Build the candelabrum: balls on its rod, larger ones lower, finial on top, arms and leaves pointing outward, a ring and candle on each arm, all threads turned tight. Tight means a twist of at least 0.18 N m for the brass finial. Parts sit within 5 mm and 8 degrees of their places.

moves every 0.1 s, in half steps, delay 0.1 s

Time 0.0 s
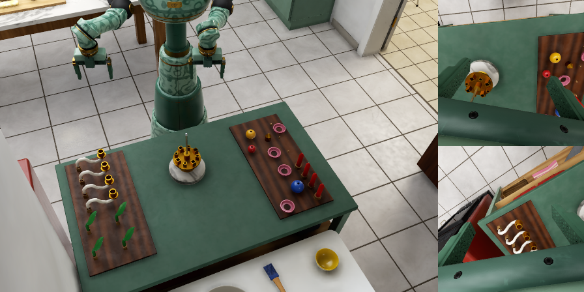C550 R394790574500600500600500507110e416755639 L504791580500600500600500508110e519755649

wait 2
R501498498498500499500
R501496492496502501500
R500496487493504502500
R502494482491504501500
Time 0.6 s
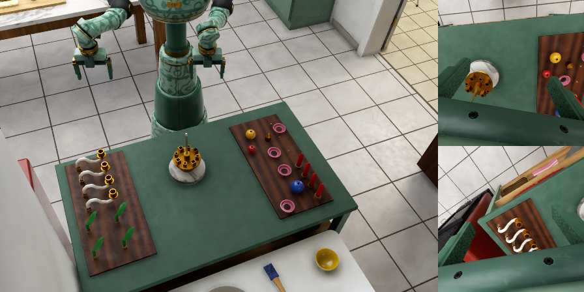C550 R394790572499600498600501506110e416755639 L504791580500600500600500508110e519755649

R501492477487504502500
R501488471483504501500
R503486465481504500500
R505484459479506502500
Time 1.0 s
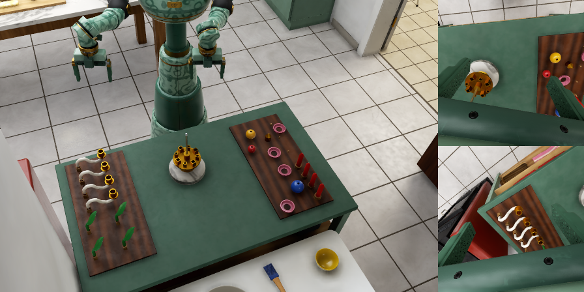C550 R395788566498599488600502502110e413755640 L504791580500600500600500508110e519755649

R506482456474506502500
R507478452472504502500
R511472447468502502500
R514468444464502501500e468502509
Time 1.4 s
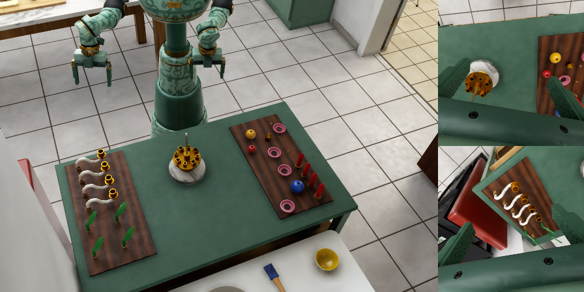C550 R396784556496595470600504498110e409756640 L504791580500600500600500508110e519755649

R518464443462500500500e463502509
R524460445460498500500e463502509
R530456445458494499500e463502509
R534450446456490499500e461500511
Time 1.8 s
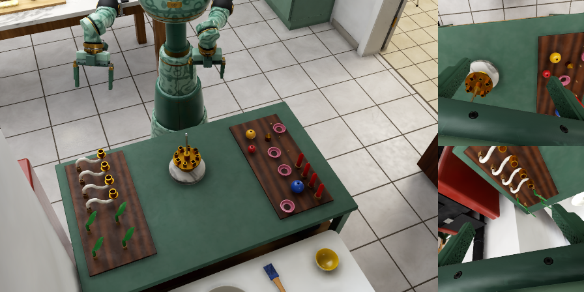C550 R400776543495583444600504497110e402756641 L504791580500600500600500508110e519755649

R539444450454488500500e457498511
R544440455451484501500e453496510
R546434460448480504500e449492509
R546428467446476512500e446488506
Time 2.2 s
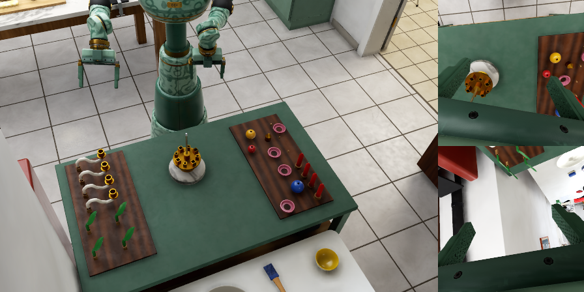C550 R408765533500563422600505504110e394755643 L504791580500600500600500508110e519755649

R545422470442470524500e439482500
R543418476440464537500e431474493
R542420488437460551500e425466486
R542430501436458563500e423458486
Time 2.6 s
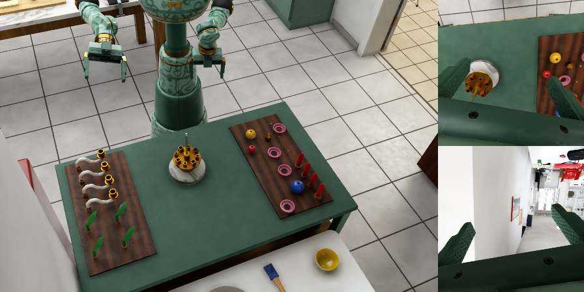C550 R419747526514522404592533521110e381751642 L504791580500600500600500508110e519755649

R546448513440454571500e426452483 L499498502
R548474526448450578500e430448484
R546500540453446582500e433444485
R541528549458442585500e437440486
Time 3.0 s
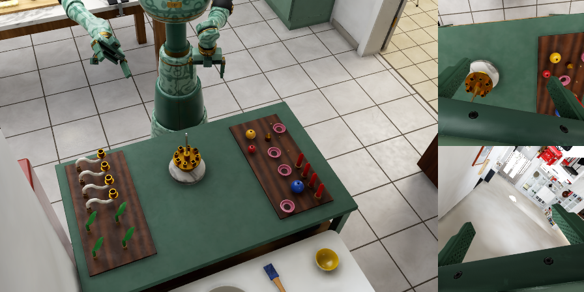C550 R429738529543498410550584522110e366742638 L504791581500600500600500508110e519755649

R536550558465436590500
R524564562471432591500
R511556556475430586500e464434468
R506532542478432577500e484442459
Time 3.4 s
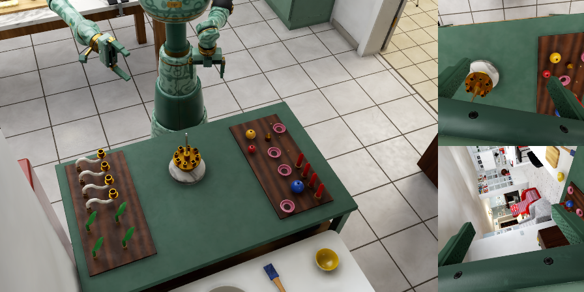C550 R436748542576518438481598505110e353727634 L504791581500600500600500508110e519755649

R506504527481436567500
R501478515481440559500
R493462510483446553500
R481456507486452550500
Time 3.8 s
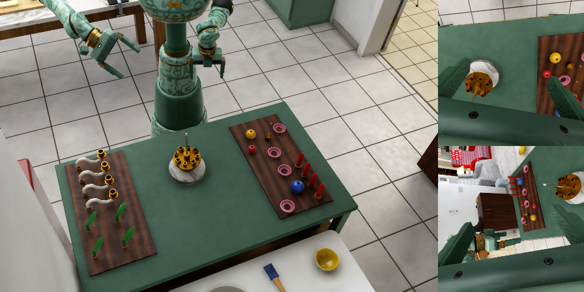C550 R437749547582547467444580477110e351714624 L504791581500600500600500508110e519755649

R467452504488456551500
R456448501491462549500
R448440500492468550500
R441436500496474547500
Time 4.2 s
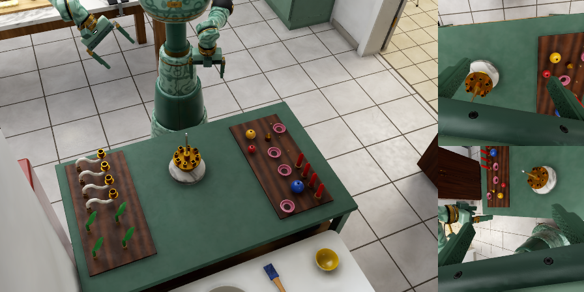C550 R429738548564576487431550448110e352700615 L504791580500600500600500508110e519755649

R435430500498478546500
R436428505501484542500
R437424505500490538500
R439422508501494536500
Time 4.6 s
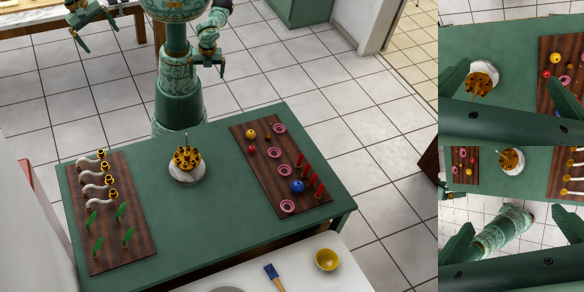C550 R415724548539592493427526437110e353685611 L504791580500600500600500508110e519755649

R441420513502496532500
R448422517504498528500
R452426518505502525500e504452506
R458430518504504520500
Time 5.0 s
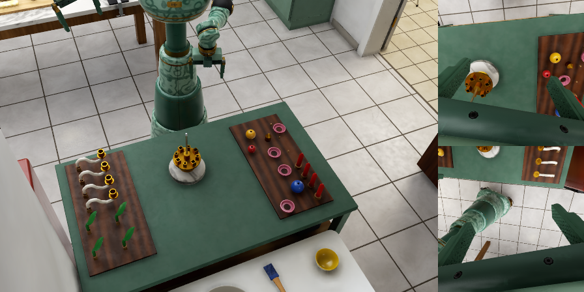C550 R403707551517598496424511436110e354671611 L504791581500600500600500508110e519755649

R464434520503506518500
R470438522503506516500
R476444522503506511500
R481452519503506509500e504474508
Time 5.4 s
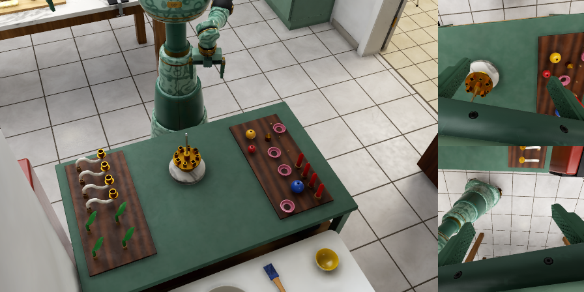C550 R395694556506600498420503440110e354662614 L504791580500600500600500508110e519755649

R484458516502506507500
R488468513503504505500
R490474512501504504500
R495482509
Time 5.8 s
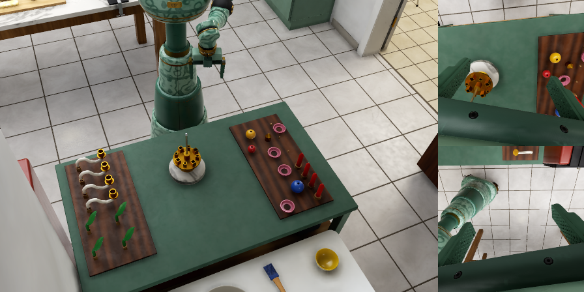C550 R392686559501600499418501443110e354657616 L504791580500600500600500508110e519755649

R496490507501500503500
R499496504
hold
hold
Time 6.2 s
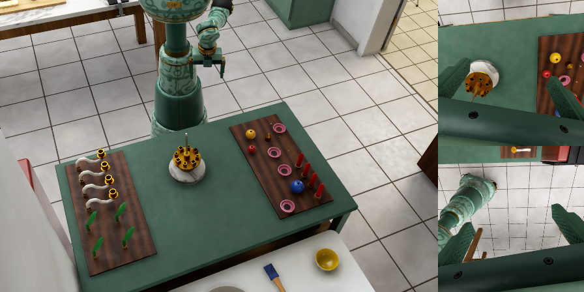C550 R391684560500600499417500444110e354655617 L504791581500600500600500508110e519755649

hold
hold
hold
R499498502
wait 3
L501500498
L504498495498498499500
L508496488494498498500
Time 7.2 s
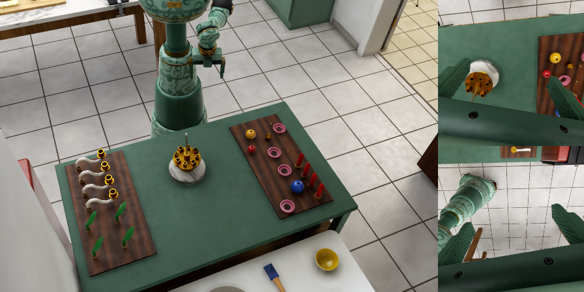C550 R391684560500600500417500444110e354655617 L504791580500600500600500508110e519755649

L513494479491496495500
L518494470487494494500e513498492
L520490462483494493500e514498490
L526486452478494491500e521496488
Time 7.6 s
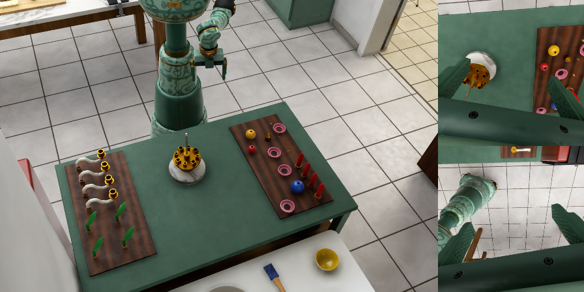C550 R391684560500600499417500444110e354655617 L506790576503600494599498511110e521755647

L533482441475494488500e526494485
L538476434469494486500e529494482
L545466426463496484500e533492481
L550456415460498481500e536490480
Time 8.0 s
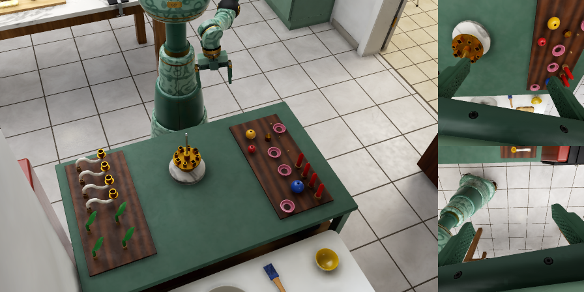C550 R391684560500600499417500444110e354655617 L513786563512596476598492517110e526754644

L553444408454502479500e539488477
L557430401449506475500e545486479
L558412399445510470500e547482477
L555394400442514465500e549480478
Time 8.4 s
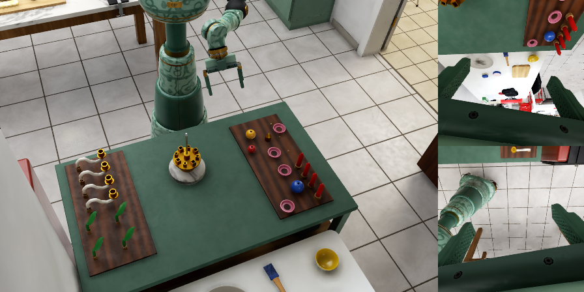C550 R391684560500600500417500444110e354655617 L525775543526580446596482520110e534751638

L550376403439520460500e552478477
L539362410439526453500e553474477
L526352420441532448500e555470480
L506348435443536442500e557468480
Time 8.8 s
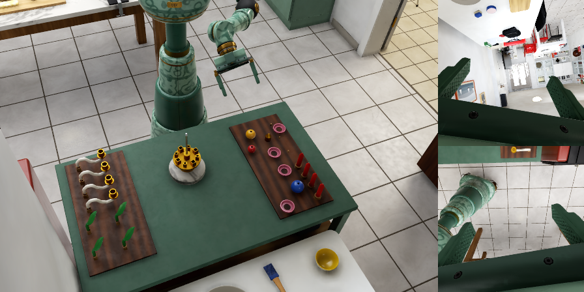C550 R391684560500600500417500444110e354655617 L535749522535541415591462519110e545746633

L489348450445540434500e556466482
L471356466448542427500e557462485
L453378483455544423500e557458487
L442406496464546417500e556458490
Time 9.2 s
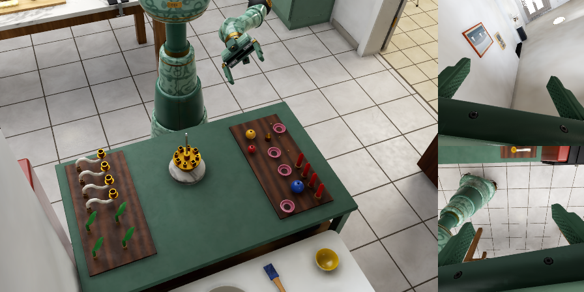C550 R391684560500600500417500444110e354655617 L533717510515490402569429517110e556738628

L439436508469546412500e555456492
L440468517477546409500e554454496
L447502523486542407500
L458528526493540410500
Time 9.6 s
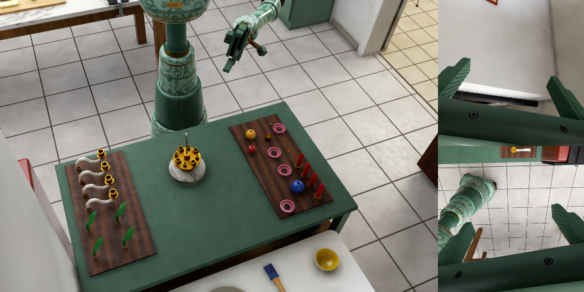C550 R391684560500600500417500444110e354655617 L520703511469473409519404521110e568728626

L466546529503540413500e539450496
L475556532511540420500e532450493
L487562534519534428500e525450489
L501560536524528432500e521448488
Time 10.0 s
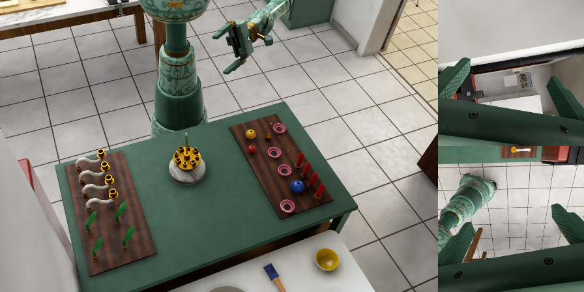C550 R391684560500600499417500444110e354655617 L513712517436505423464410524110e577717625

L521558534527522435500e517448487
L542552532530514440500e514448488
L562546530531506443500e512450489
L575536528530500446500e513452494
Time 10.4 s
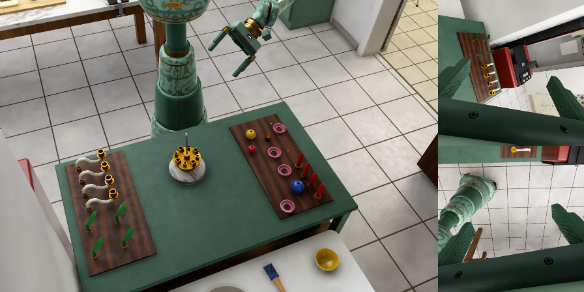C550 R391684560500600500417500444110e354655617 L517725524438550439428433518110e581707623

L583526529528494450500e511454493
L586516527527488454500e509458497
L586508527524486459500e508462496
L584500527522484465500e508468501
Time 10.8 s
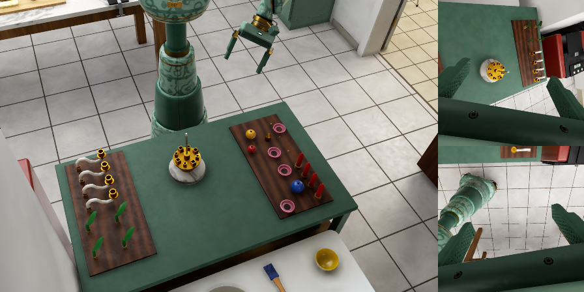C550 R391684560500600500417500444110e354655617 L535731529465580451408462503110e583697622

L576494526519482468500e506470500
L569490526517482472500e504472499
L560486523514482477500e504478501
L548488520512484483500e502484501
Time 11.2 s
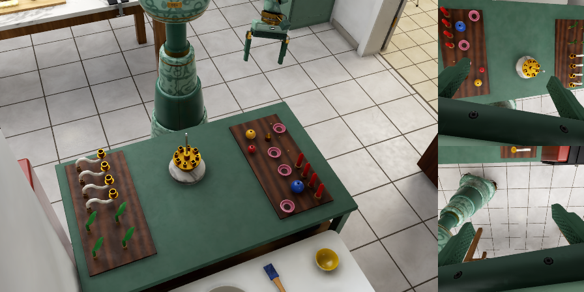C550 R391684560500600500417500444110e354655617 L552731535492592460402486487110e585691623

L539490517509488486500
L531490514506490487500
L520492511504492493500
L510496507503496497500
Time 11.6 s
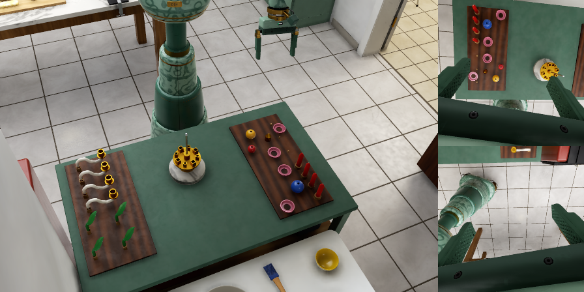C550 R391684560500600499417500444110e354654617 L561728539506594466403498476110e586687624

hold
L500498500
hold
hold
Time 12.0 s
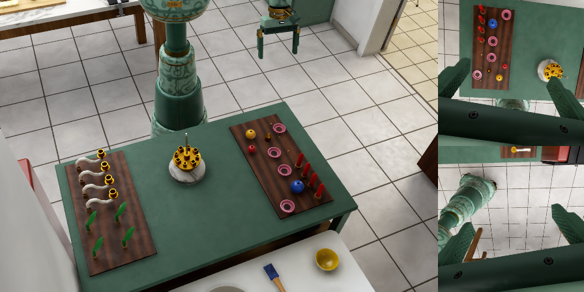C550 R391684560500600500417500444110e354654617 L563728539508594468403500475110e586687624

hold
B503496506
B507490515
B512484525
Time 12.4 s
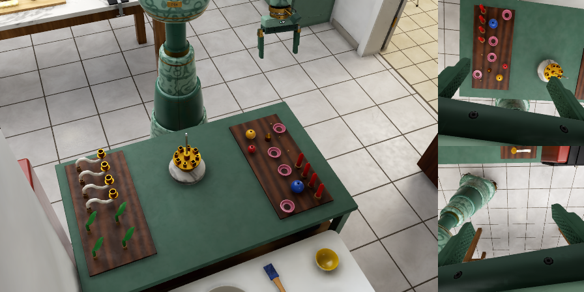C550 R392684559500600499418499443110e354654615 L563728540508594468403500474110e586687624

B517478535
R496502494 B521473542
B523470546
B524469549
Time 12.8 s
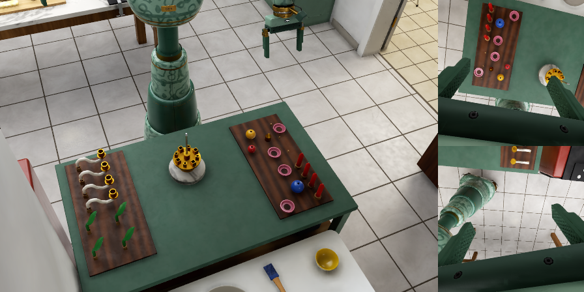C550 R396684542500600499425500434110e352654597 L568728542512594469407500463110e582687628

B524470548
B523471545
B519475538
B515479531
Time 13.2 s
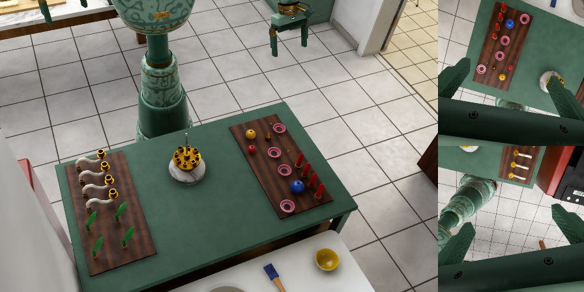C550 R403684522500600500435500424110e353654570 L574728546516594471413500450110e576687633

B510486521
B505493511
hold
hold
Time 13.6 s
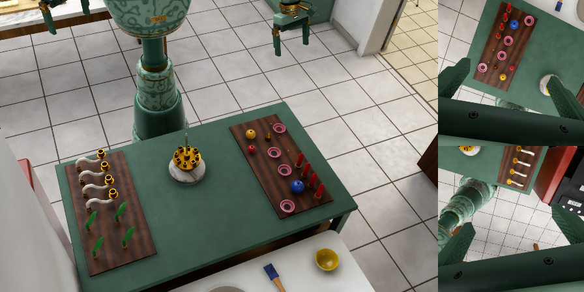C550 R407684514500600500439500421110e354654557 L576728548518594472416500446110e572687636

hold
hold
hold
hold
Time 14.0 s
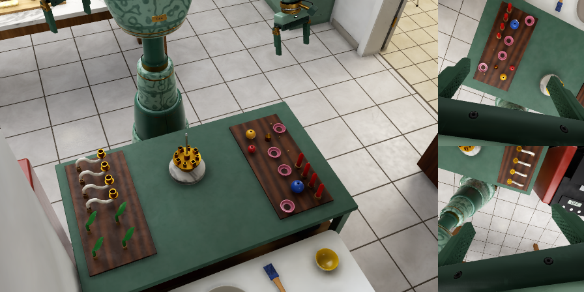C550 R407684515500600499439500421110e354654557 L576728548518594472416500446110e572687636

hold
hold
hold
hold
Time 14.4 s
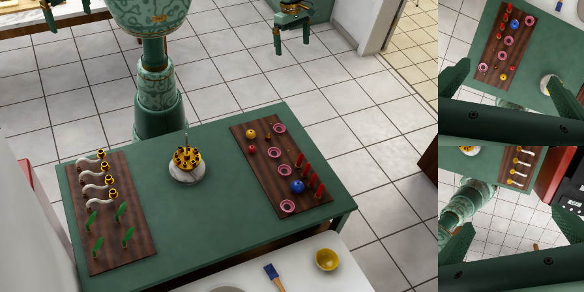C550 R407684515500600499439500421110e354654557 L576728548518594472416500446110e572687636

R498502499 L498502499
R500506500e499504502 L500506500e500506500
R499512502e499510502 L499512502e500512500
R499520502e499518502 L499520502e500518500
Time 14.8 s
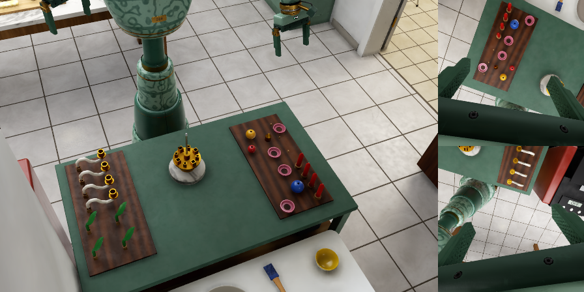C550 R407685515500600500439500421110e354655557 L576729548518594472416500446110e572687636

R499526502e499524502 L499526502e500524500
R500532500e499530502 L500532500e500532500
R500538500e499534502 L500538500e500536500
R499542502e499538502 L500542500e500540500
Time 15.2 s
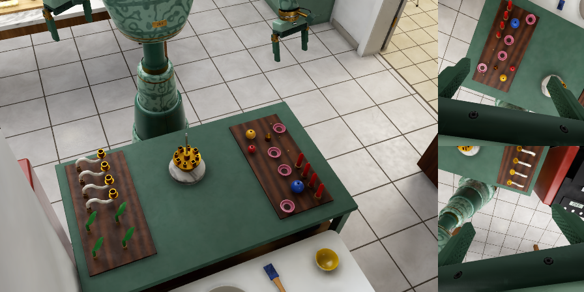C550 R407692515500600499439500421110e354660557 L576735548518594472416500446110e573693636

R499548502e498544499 L499546502e502544501
R500548500e498544499 L499548502e502544501
R500544500e498542499 L499544502e502542501
R499540502e500538500 L499540502e500540500
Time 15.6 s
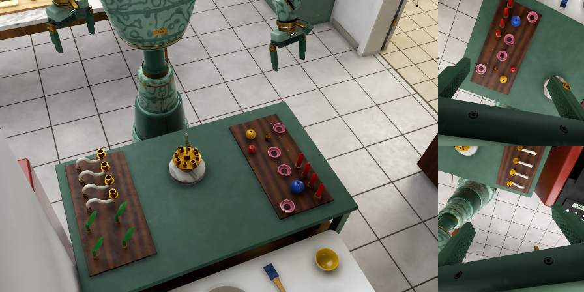C550 R407702515500600499439500421110e354669557 L576746548518594472416500446110e573702636

R499538502e500538500 L500538500e500538500
R499538502e500538500 L500540500e500540500
R499540502e500540500 L499540502e502540501
R500542500e500542500 L499542502e502542501
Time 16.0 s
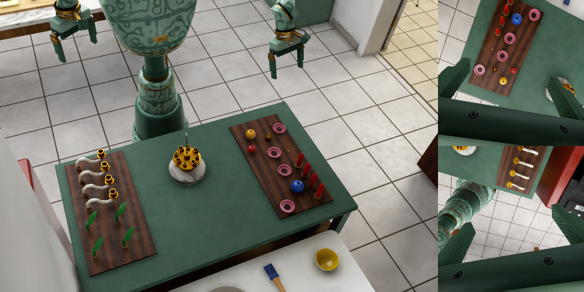C550 R407711515500600500439500421110e353678557 L576755548518594472416500446110e573711636

R500542500e500542500 L500542500e501542498
R500544500e500542500 L500542500e501544498
R499546502e498544499 L499544502e502546501
R499542502e499542497 L499542502e502542501
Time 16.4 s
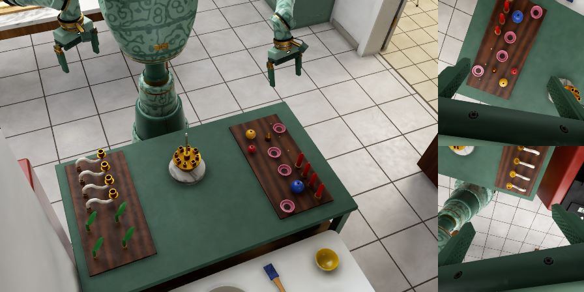C550 R407721515500600499439500421110e353687557 L576765548518594472416500446110e573720636

R499536502e499538497 L500538500e503538499
R499534502e501536498 L500534500e503536499
R500538500e501540498 L500538500e503540499
R500542500e501542498 L499542502e503542499
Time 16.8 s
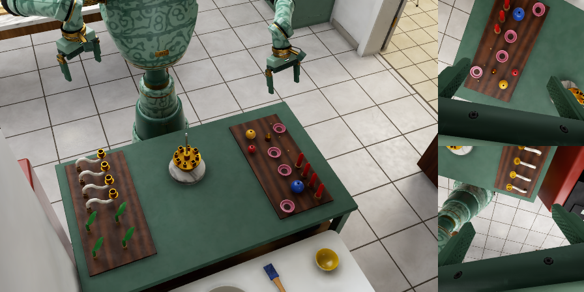C550 R407729515500600499439500421110e353696557 L576773548518594472416500446110e574729636

R500542500e499542497 L499544502e503544499
R499542502e499540497 L500542500e503542499
R499540502e499540497 L500540500e503540499
R498538499e499540497 L499538502e503538499
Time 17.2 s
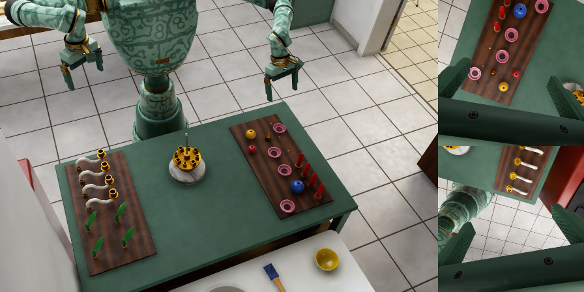C550 R407739515500600499439500421110e353705557 L576783548518594472416500446110e574738636

R498538499e499540497 L499538502e503540499
R499538502e499540497 L500538500e503540497
R501538503e501540496 L500538500e503540497
R500540500e499542496 L499540502e504542499
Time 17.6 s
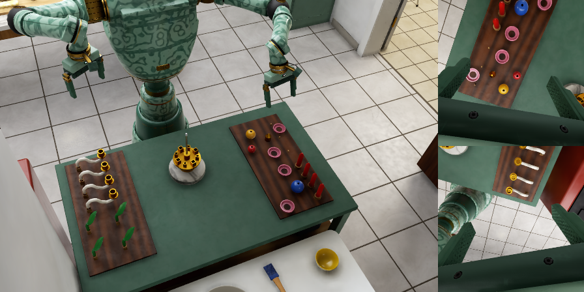C550 R407747515500600499439500421110e352714556 L576791548518594472416500446110e575747635

R500540500e499540496 L499538502e504540499
R499540502e499540496 L500540500e505540497
R499540502e499542496 L500540500e505542497
R500544500e497546495 L499546502e505546497
